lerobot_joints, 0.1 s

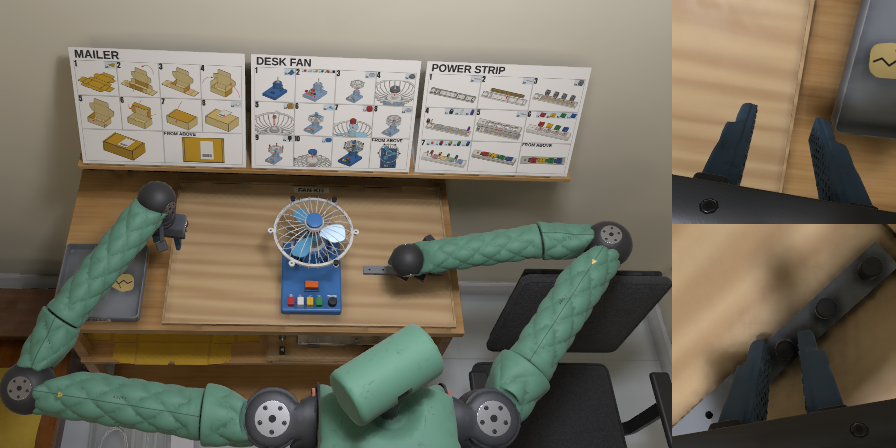R joints 106 43 -108 138 -109 91 -54, 571 -138 36, 37 -21 -90, -51 -86 0, 21. L joints 107 87 -87 122 102 -107 -149, 543 531 199, 0 0 -100, 10 99 0, 40. Torso joints 506. Camera -361 220 1762, 53 -7 -85, -2 -100 7
{"right_j1.pos": 106.1, "right_j2.pos": 42.6, "right_j3.pos": -108.1, "right_j4.pos": 138.3, "right_j5.pos": -108.6, "right_j6.pos": 91.1, "right_j7.pos": -53.7, "right_grip.pos": 19, "left_j1.pos": 107.5, "left_j2.pos": 87.1, "left_j3.pos": -86.6, "left_j4.pos": 121.7, "left_j5.pos": 101.5, "left_j6.pos": -106.9, "left_j7.pos": -149.4, "left_grip.pos": 36, "t1.pos": 506.4}

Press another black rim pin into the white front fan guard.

{"right_j1.pos": 106.1, "right_j2.pos": 42.5, "right_j3.pos": -108.1, "right_j4.pos": 138.2, "right_j5.pos": -108.6, "right_j6.pos": 91.1, "right_j7.pos": -53.7, "right_grip.pos": 19, "left_j1.pos": 107.5, "left_j2.pos": 87.1, "left_j3.pos": -86.6, "left_j4.pos": 121.7, "left_j5.pos": 101.5, "left_j6.pos": -106.9, "left_j7.pos": -149.4, "left_grip.pos": 36, "t1.pos": 506.4}
